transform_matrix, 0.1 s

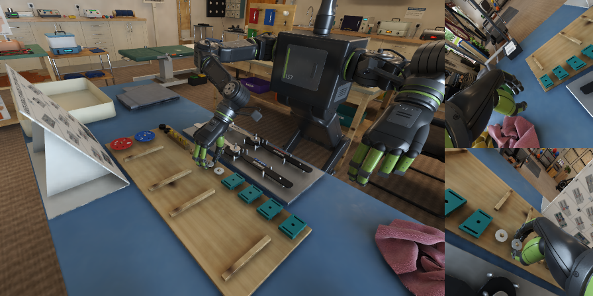R 561 24 25, 3 -1 -100, 100 1 3, 24, tips 15 28 124, 24 66 125, 7 67 125, -9 41 59, -21 40 53. L 479 392 181, 0 1 -100, -100 -1 0, 24, tips 15 -27 125, 24 -67 125, 6 -67 125, -10 -40 66, -21 -39 60. Base. Camera 906 456 440, -57 -62 -55, -76 65 4
right matrix: -0.008 1.000 0.028 0.561 1.000 0.009 -0.007 0.024 -0.007 0.028 -1.000 0.025; gripper: 0.024; thumb: 0.015 0.028 0.124; index: 0.024 0.066 0.125; middle: 0.007 0.067 0.125; ring: -0.009 0.041 0.059; little: -0.021 0.040 0.053
left matrix: 0.008 -1.000 -0.001 0.479 -1.000 -0.008 0.008 0.392 -0.008 0.001 -1.000 0.181; gripper: 0.024; thumb: 0.015 -0.027 0.125; index: 0.024 -0.067 0.125; middle: 0.006 -0.067 0.125; ring: -0.010 -0.040 0.066; little: -0.021 -0.039 0.060
base: 0.000 0.000 0.000

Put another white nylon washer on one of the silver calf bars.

right matrix: -0.008 1.000 0.028 0.561 1.000 0.008 -0.007 0.024 -0.007 0.028 -1.000 0.033; gripper: 0.009; thumb: 0.015 0.033 0.122; index: 0.023 0.065 0.124; middle: 0.006 0.065 0.124; ring: -0.010 0.041 0.058; little: -0.021 0.041 0.053
left matrix: 0.008 -1.000 -0.002 0.479 -1.000 -0.008 0.008 0.392 -0.008 0.002 -1.000 0.181; thumb: 0.015 -0.027 0.124; little: -0.021 -0.039 0.059
